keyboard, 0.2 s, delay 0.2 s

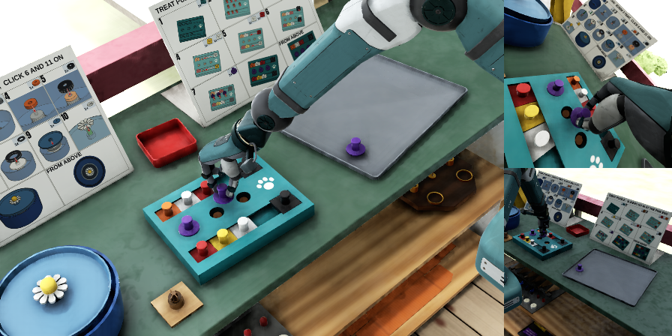R -142 885 887, -3 100 -6, -90 0 45, 6, tips 15 31 125, 15 60 126, 6 44 68. Camera 1785, -6 68 73, 100 9 0

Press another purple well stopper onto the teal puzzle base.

> a1 f1 s1 x6
